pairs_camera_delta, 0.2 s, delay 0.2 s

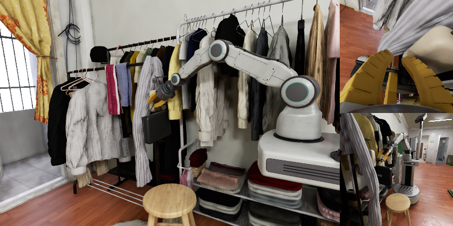R -102 -60 1193, -60 47 65, 25 -66 71, 20. Camera 1069, -5 -99 -15

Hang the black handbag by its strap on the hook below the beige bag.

position x=+0 y=+1 z=+0 rotation rx=-0.2 ry=+0.1 rz=-0.5 grip=+31
